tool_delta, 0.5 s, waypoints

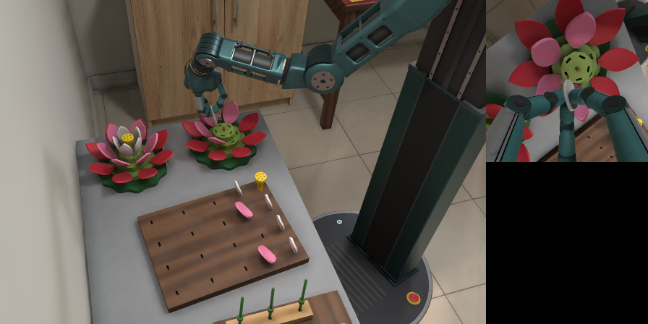R -60 907 1027, 17 99 3, 67 -9 -74, 5, tips 0 -10 152, 10 6 152, -9 5 151. Base. Camera 1057, 2 74 68, 100 -3 0

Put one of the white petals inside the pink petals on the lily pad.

R499497511501499500495t500504498i493496496m504499498 B500500500
